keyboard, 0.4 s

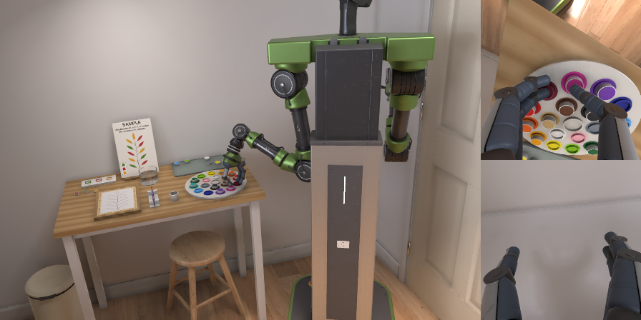R 706 591 2178, 20 12 97, 3 -99 12, 126, tips 0 -75 146, 12 74 147, -12 74 147. L -93 903 1829, 3 100 4, -80 4 -59, 29, tips 0 22 143, 12 -24 146, -12 -25 147. Base. Camera 1746, -3 40 92, 100 7 0

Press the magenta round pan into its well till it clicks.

R> a1 w1 L> a10 r30 w20 z31 thumb 0 12 0 index 0 -4 0 middle 0 -4 0 B 0 0 -0.1
